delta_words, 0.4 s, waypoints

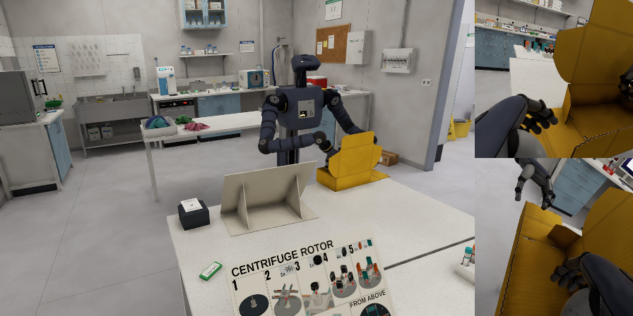R 516 638 1539, -2 100 7, 100 1 2, 61, tips 15 9 125, 21 85 125, 4 85 125, -13 85 121, -28 88 109. L 746 670 1687, -68 62 -39, -34 20 92, 63, tips 15 -6 125, 21 -83 125, 4 -86 126, -12 -83 122, -27 -85 109. Base. Camera 726, -2 34 94, 100 5 0

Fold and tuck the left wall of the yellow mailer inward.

R right 12 down 19 away 5 cw 7 open 14t501492500i500508500m500507500r500508500l500506499 L left 27 down 3 away 2 tipaway 3 ccw 2 tipright 3 close 15t500492500i500506500m500508500r500506500l500505500 B500500500
